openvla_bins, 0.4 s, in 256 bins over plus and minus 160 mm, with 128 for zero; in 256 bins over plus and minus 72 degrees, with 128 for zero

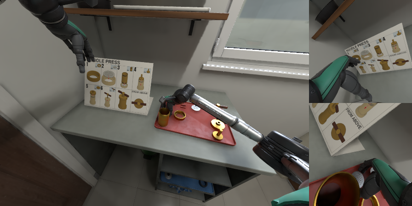R 74 50 633, -4 77 63, -37 -60 71, 54, tips 15 11 124, 24 80 125, 6 81 125, -10 40 66, -22 39 59. L -248 -145 379, -3 78 63, 21 62 -76, 96, tips 15 12 123, 21 -106 124, 4 -106 125, -13 -107 122, -28 -104 102. Base. Camera 451, 3 -78 -63

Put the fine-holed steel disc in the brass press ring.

128 127 128 128 128 128 79 128 129 128 128 124 128 128 125 128 128 128 128 128 128 128 128 128 128 128 128 128 255 128 128 128 128 128 128 128 128 128 128 128 128 128 128 128 128 128 128
